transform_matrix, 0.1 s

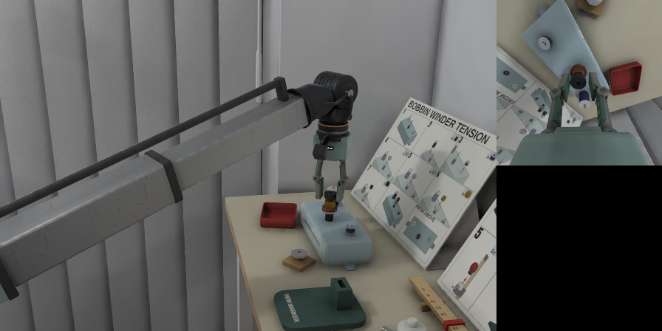R 846 572 121, 0 0 -100, -94 34 0, 33. Base. Camera 694 -557 576, -2 94 -33, 100 2 0
matrix: -0.338 -0.941 -0.001 0.846 -0.941 0.338 -0.001 0.572 0.001 0.000 -1.000 0.121; gripper: 0.033
base: 0.000 0.000 0.000

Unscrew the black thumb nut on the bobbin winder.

matrix: -0.861 -0.508 -0.001 0.846 -0.508 0.861 0.000 0.572 0.001 0.000 -1.000 0.121
